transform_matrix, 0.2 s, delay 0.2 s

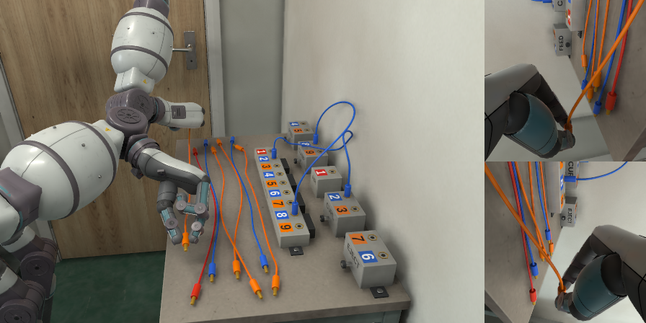R 538 -430 919, -8 -86 -50, 99 -13 8, 0, tips 20 43 153, 24 71 155, 8 56 80. L 584 72 920, 12 85 -50, -99 10 -8, 0, tips 20 -44 154, 24 -72 156, 9 -55 80. Camera 537 -1015 1372, 16 87 -47, 98 -19 -2
right matrix: 0.131 0.989 -0.076 0.538 0.492 -0.131 -0.861 -0.430 -0.861 0.075 -0.503 0.919; gripper: 0.000; thumb: 0.020 0.043 0.153; index: 0.024 0.071 0.155; middle: 0.008 0.056 0.080
left matrix: 0.018 -0.992 0.123 0.584 -0.510 0.097 0.855 0.072 -0.860 -0.078 -0.504 0.920; gripper: 0.000; thumb: 0.020 -0.044 0.154; index: 0.024 -0.072 0.156; middle: 0.009 -0.055 0.080

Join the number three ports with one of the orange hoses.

right matrix: 0.221 0.962 -0.161 0.569 0.595 -0.263 -0.759 -0.422 -0.773 0.072 -0.631 0.990; thumb: 0.022 0.055 0.149; index: 0.026 0.058 0.151; middle: 0.008 0.056 0.079
left matrix: 0.024 -0.997 0.072 0.600 -0.640 0.040 0.767 0.046 -0.768 -0.065 -0.638 0.989; thumb: 0.022 -0.059 0.149; index: 0.026 -0.057 0.151; middle: 0.009 -0.055 0.079
